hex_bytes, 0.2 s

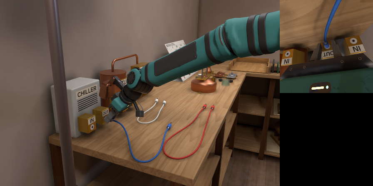R -124 390 925, -56 78 29, -46 0 -89, 32. Camera 443, 0 29 96, 100 1 0

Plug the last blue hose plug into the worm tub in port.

81B7D96EA87D7F989AB4B
